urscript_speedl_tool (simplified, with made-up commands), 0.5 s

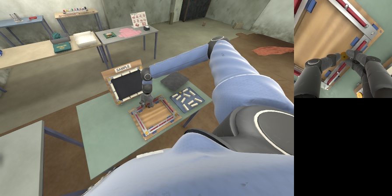R -5 783 499, -2 100 1, -91 -2 41, 12, tips 0 -17 176, 15 18 177, -15 17 178. Base. Camera 871, 0 80 60, 100 0 0

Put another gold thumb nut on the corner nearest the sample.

speedl(in_tool([0.114, 0.187, 0.030, 0.00, 0.01, -0.46]), a=5)
rq_move(255)
set_thumb([0.000, 0.000, 0.000])
set_index([0.000, 0.000, 0.000])
set_middle([0.000, 0.000, 0.000])
set_base([0.000, 0.000, 0.000])
